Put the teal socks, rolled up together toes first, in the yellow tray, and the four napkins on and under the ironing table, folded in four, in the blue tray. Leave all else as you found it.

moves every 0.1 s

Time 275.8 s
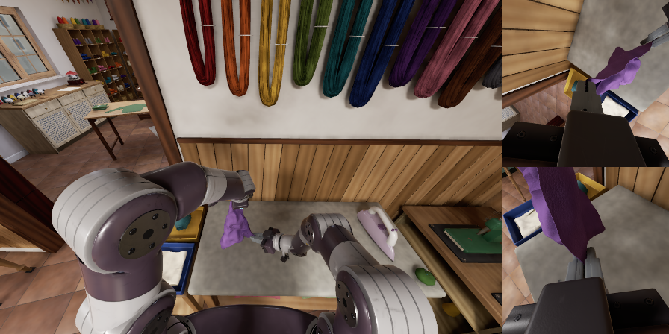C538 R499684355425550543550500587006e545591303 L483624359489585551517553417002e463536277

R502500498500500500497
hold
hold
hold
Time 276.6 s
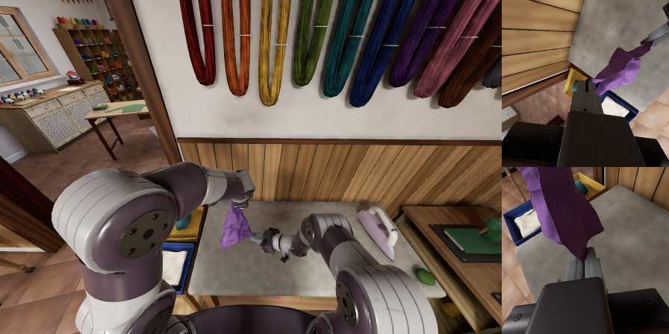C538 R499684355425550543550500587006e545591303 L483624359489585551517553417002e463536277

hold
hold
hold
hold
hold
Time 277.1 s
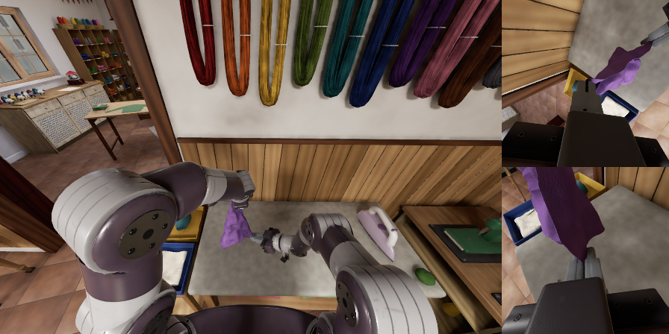C538 R499684355425550543550500587006e545591303 L483624359489585551517553417002e463536277

R507496498501499496500 L497501498500501499500
R513491498502498491500 L492501497499502498500
R515489498501497489500 L490501496499503498500
R515489498501497489500 L491502496499503498500
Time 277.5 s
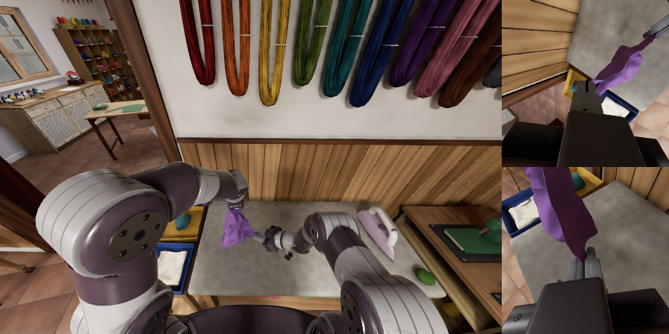C538 R503681355430557542547494588006e546585301 L480624359492586551516551416002e461536275

R515489499501497489500 L491504497499503498500
R515489499501496489500 L492504497499503498500
R514488499501496489500 L493504497498503498500
R514487499501497490500 L493504497498503498500
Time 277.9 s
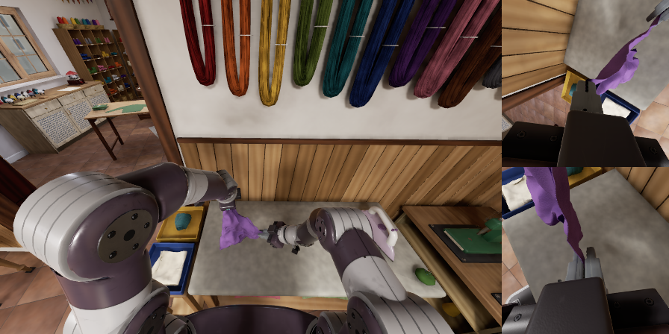C538 R509676355438568540541485590006e546576297 L475626359498587549514549414002e458535275

R513487498501497490500 L493505496499503498500
R513487498502496489500 L493505496499503498500
R513487498502496489500 L494505496499503498500
R513487499501497489500 L495506496499503498500
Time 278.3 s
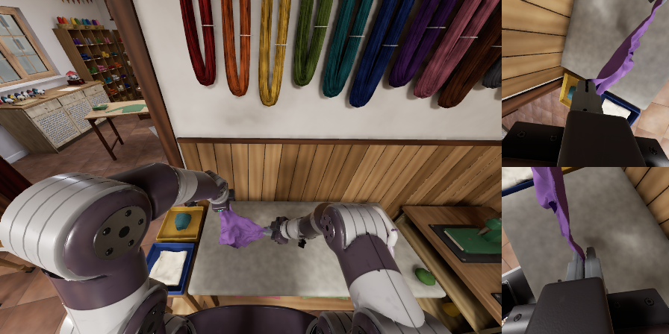C538 R514671354447576538533477591006e546569293 L472628358504588547511546412002e456535274

R512487499501497489500 L495506496499503499500
R511486499501497489500 L496506497499503499500
R511485498501497489500 L496507497498503498500
R511485498501497489500 L496507496499502498500
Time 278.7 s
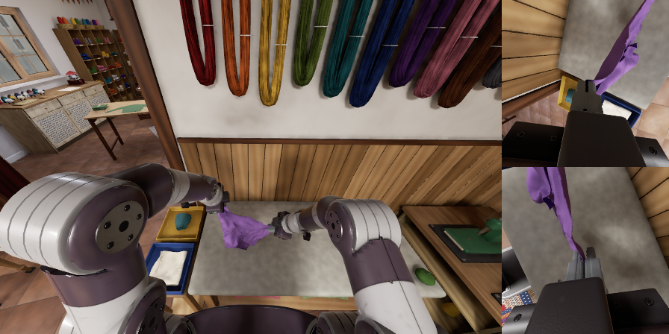C538 R519664354459583538525471592006e545561289 L468630357508589545509544411002e455535275

R510485498501497490500 L497507496499503498500
R509485498501496490500 L497507496499503499500
R509485498501496489500 L498507497499503498500
R509485498501497489500 L499507497499503498500
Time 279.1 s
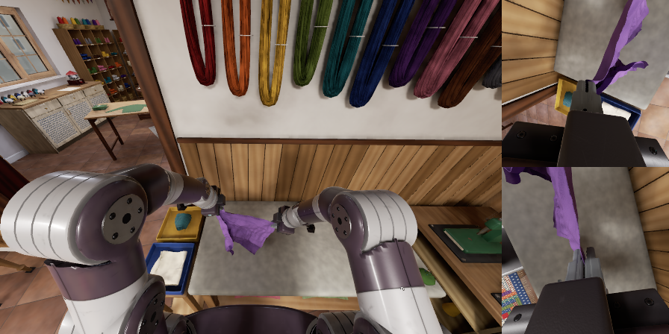C538 R522657354471588537515466593006e544552287 L466634356513589543506542410002e454536277

R508485498501497489500 L499508497498503498500
R508485497500497489500 L499508497498503499500
R509486497500497489500 L499508497499503499500
R509486498501497490500 L500508496499503498500
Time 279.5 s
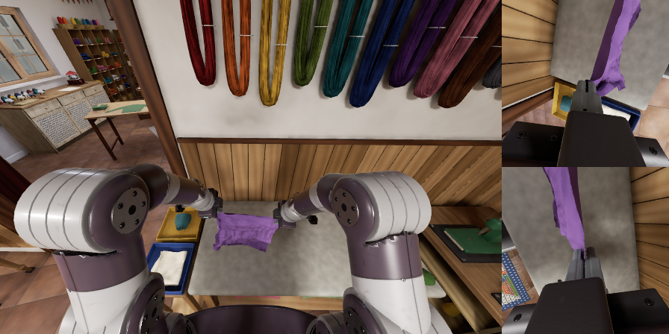C538 R525650354485592537505464593006e542543287 L465638356518590540504540409002e453537280

R507484499502498494500 L500508497499503498500
R506482500501499497500 L501508497499503498500
R507482499 L502508496499503498500
R506484499 L502508496499503498500
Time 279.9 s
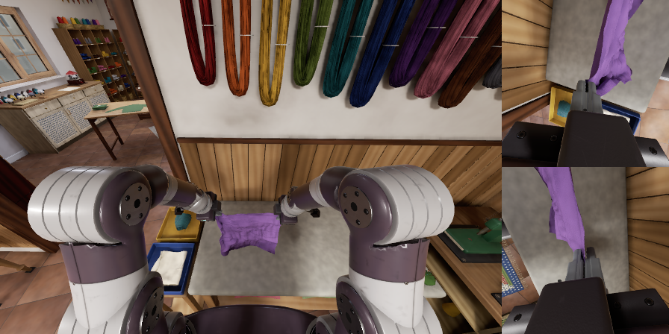C538 R527642354490592538501462593006e542538283 L464641355523590538501539408002e452538283

R504490499 L502506497499502499500
L501502499
R503500499
hold
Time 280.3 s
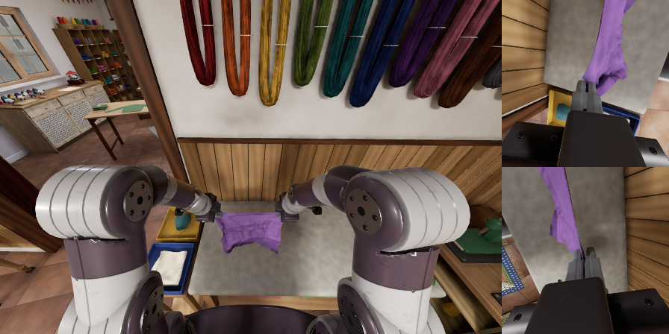C538 R527639354490592538501462593006e542538281 L464643355525590537500538407002e452539284

hold
hold
hold
hold
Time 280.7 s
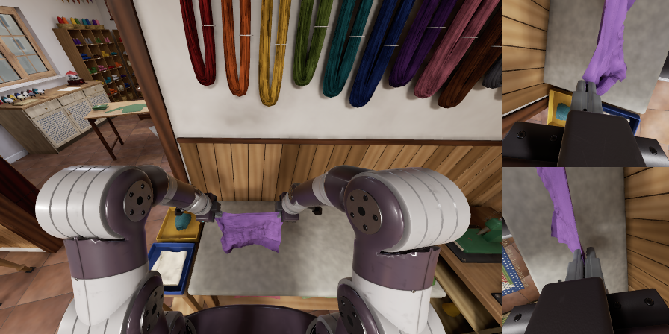C538 R527639354490592538501462593006e542538281 L464643355525590537500538407002e452539284

hold
hold
hold
hold
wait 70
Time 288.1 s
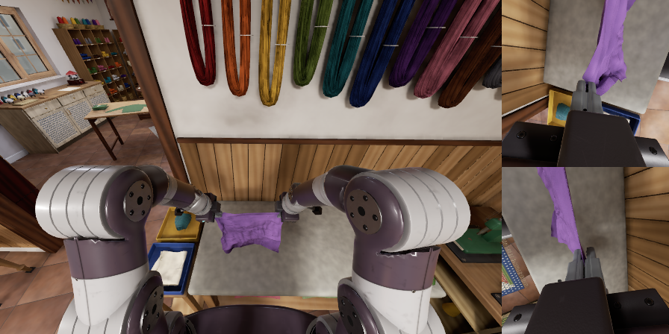C538 R527639354490592538501462593006e542538281 L464643355525590537500538407002e452539284

R509502515502500500500 L508501514502500501500
R515504531504500499500 L515503530504499502500
R519506538505500499500 L518504538504499502500
R519506540505500500500 L519503540505499502500
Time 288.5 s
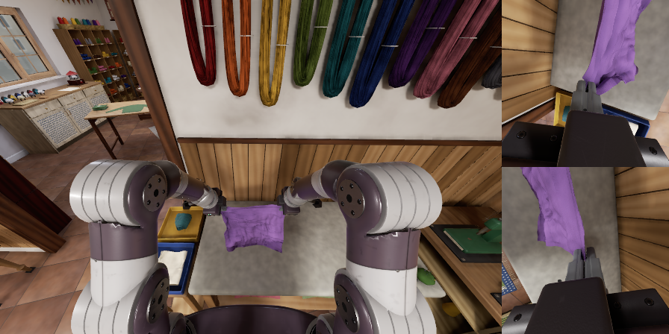C538 R531641365491591542501458591006e543541289 L469644365523589540500541409002e454542292

R519504537505500500500 L518502538505500502500
R518504535505500499500 L517501536505500501500
R516505531505500499500 L515502532506499501500
R514506528506500499500 L513503529506499501500
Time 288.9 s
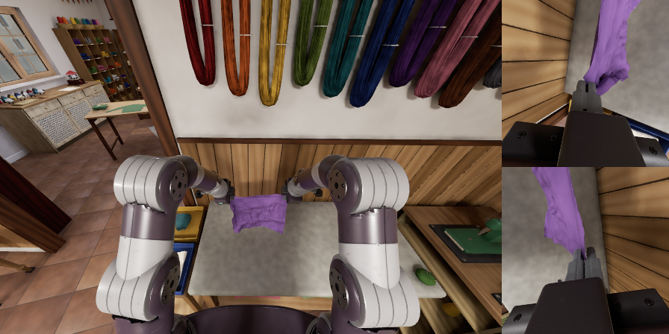C538 R538642381492588547500453588006e545546299 L475646381521586546500547412002e458547301

R513507526506500500500 L512504528506499501500
R514507526505500500500 L512505528506499501500
R514507526505501499500 L513505528505500501500
R513507526505501499500 L513504528505500502500
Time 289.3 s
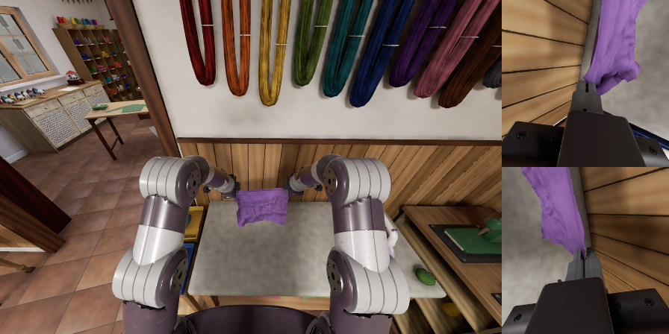C538 R542645393493585553500447585006e547552306 L479648393519583552500553415002e461553309

R513507526506500500500 L513504528505499502500
R513508523505500500500 L512505525505499501500
R511513509 L510510512
R508519495 L507516498
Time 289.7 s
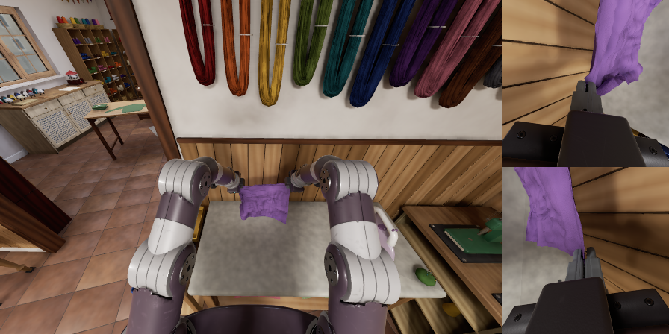C538 R546649402493582557500443582006e548558312 L483652403518580557500558418002e464560315

R506521487500500500500e499511512 L505519490500500501500
R505522484499500500500e500510512 L504519488499500501500
R504523478498500500500 L503520482497500500500
R503525471496500500500 L502521474495500500500
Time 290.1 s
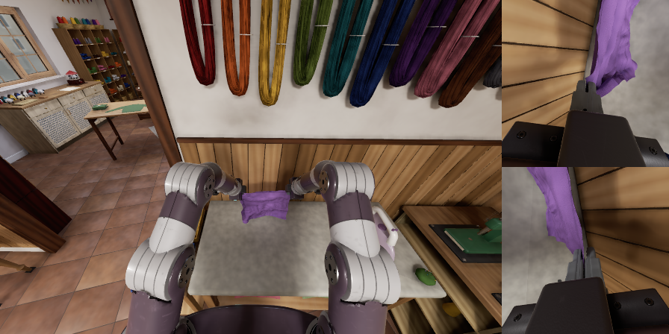C538 R547657398494583555500444583006e549560313 L484660398517582555500556417002e465563315

R503523467495500501500 L501520470495500500500
R503524465495500501500 L500521468494500500500
R502523466495500500500 L501522468494500500500
R502524467494500500500 L501523469494500500500
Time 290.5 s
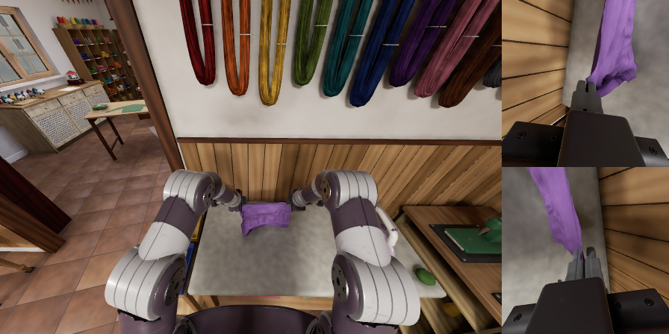C538 R547665386493587550500450587006e549563310 L485669386517586549500549413002e465565312

R502523470494500500500 L501522471495500500500
R502522472495500500500 L500520473495500500500
R501521473496500500500 L500519475495500501500
R502521473495500500500 L501519475495500501500
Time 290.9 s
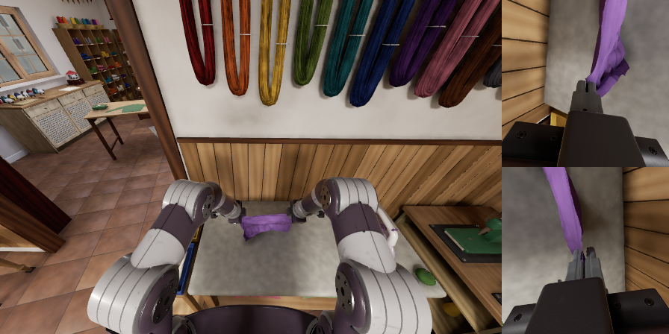C538 R547673376494590544500456590006e549566307 L484676376517589543500544410002e465569308

R502520473495499500500 L501520474495500500500
R502521473495500501500 L501519475495500500500
R502520474496500501500 L501519475495500500500
R502519474496500500500e498508507 L501519475495500500500e498512504
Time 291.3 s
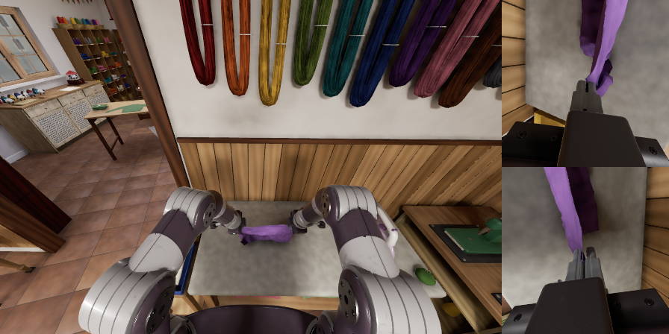C538 R547682365493593537500463593006e550570305 L484686365517592536500536407002e466573306

R501519474495500500500 L501518475495500500500e498512504
R501520474495500500500 L501517476495500500500
R502520474495500500500 L500518475495500500500
R502519474495500500500 L500518475496500501500
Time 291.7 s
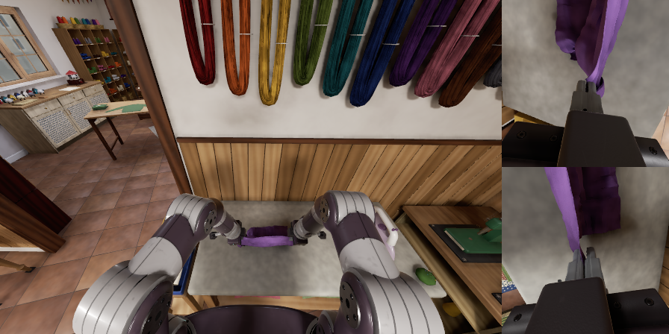C538 R547689356493595531500469595006e550573305 L484692356517594530500530405002e466577304

R502519474495500500500 L501517475496500501500
R502519475496500500500 L501517475495500500500
R501519475496500500500 L501517476495500500500
R501519474495500500500 L501517475495500500500
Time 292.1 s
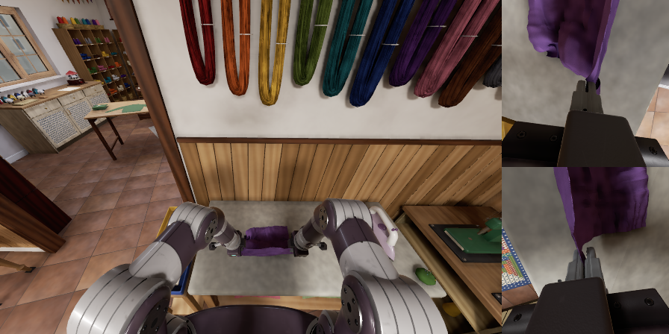C538 R547698345493597523500477597006e550578303 L484700345517596522500523403002e467582302

R501518474495500500500 L501516475496500500500
R502518475496500500500 L501516475496500500500
R502517475496500500500 L501516475495501500500
R501517474495500500500 L501515475495501500500
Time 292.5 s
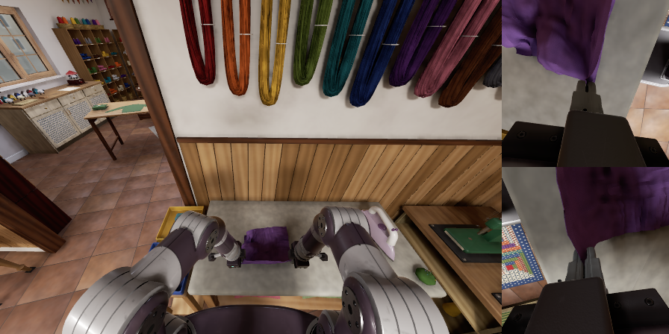C538 R547705337493598517500483598006e550583302 L484707336517597517500517401002e467586299

R501518474495500500500 L501515476495500500500
R501516477496500500500e496508508 L501514478496500500500e499511506
R501510484 L501509485497500500500
hold
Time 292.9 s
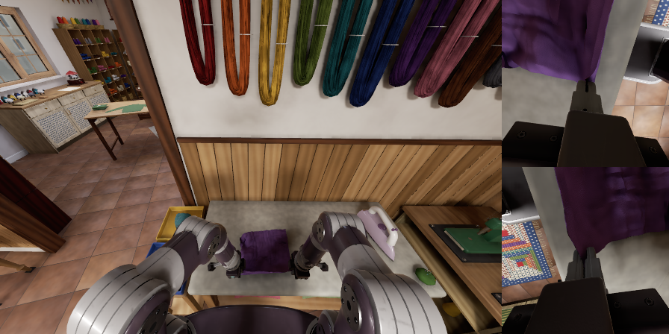C538 R547712327493599511500489599006e550588301 L484713327518598510500510401002e468590299

hold
hold
L501500498
hold
R501498502498500501500 L501498501
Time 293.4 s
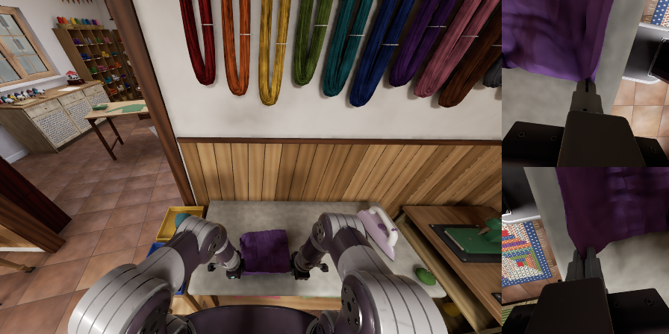C538 R547712327493599511500489599006e550588301 L484713327518598510500510400002e468590299

R501494508496500501500 L501493507498500501500
R501492512495500500500 L502490511496500501500
R501492514495500500500 L502490512495500500500
R501493513495500500500 L502492513495500500500
